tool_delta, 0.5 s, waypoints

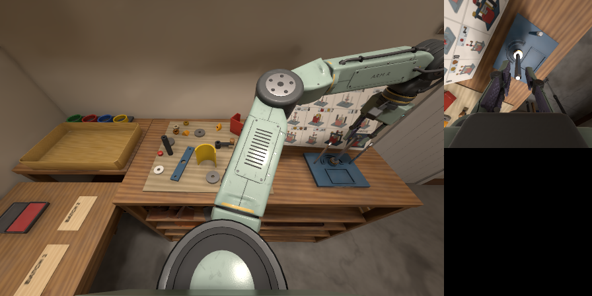R 472 365 370, 0 100 0, 49 0 -87, 29. Base. Head 0 49. Camera 1338, 0 75 66, 100 0 0

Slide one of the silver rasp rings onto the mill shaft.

R421500475500499500512
